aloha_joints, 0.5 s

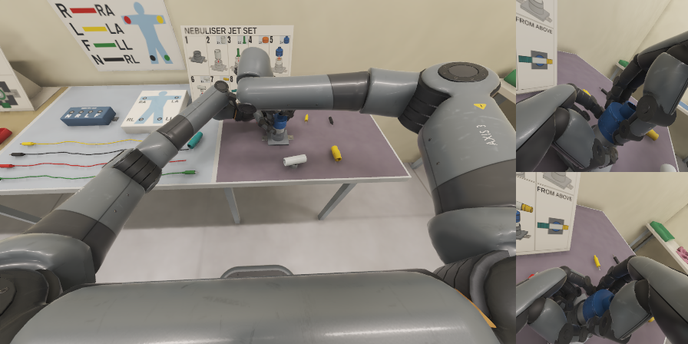R joints 87 42 -83 98 66 -106 131, 613 -95 94, 0 -1 -100, 50 -86 1, 38, tips 17 21 124, 26 74 124, 6 77 124, -14 42 56. L joints 58 23 -42 57 121 -61 1, 617 -95 54, -61 -70 -38, -76 66 0, 22, tips 17 -19 123, 26 -70 125, 6 -45 63, -14 -43 56. Torso joints 520. Base. Camera 122 -4 483, 57 -2 -82, -4 -100 0
[1.018, 0.393, -0.733, 1.000, 2.107, -1.065, 0.010, 0.23, 0.017, -0.019, 0.123, 0.026, -0.070, 0.125, 0.006, -0.045, 0.063, -0.014, -0.043, 0.056, 1.517, 0.732, -1.446, 1.715, 1.144, -1.847, 2.291, 0.40, 0.017, 0.021, 0.124, 0.026, 0.074, 0.124, 0.006, 0.077, 0.124, -0.014, 0.042, 0.056, 0.520, 0.000, 0.000, 0.000]

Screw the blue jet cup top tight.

[1.013, 0.393, -0.727, 0.994, 2.108, -1.066, -0.004, 0.07, 0.018, -0.047, 0.116, 0.024, -0.043, 0.115, 0.006, -0.045, 0.063, -0.013, -0.043, 0.056, 1.599, 0.669, -1.510, 1.607, 1.299, -1.884, 2.447, 0.24, 0.021, 0.058, 0.110, 0.024, 0.054, 0.119, 0.006, 0.058, 0.118, -0.013, 0.042, 0.057, 0.519, 0.000, 0.000, 0.000]
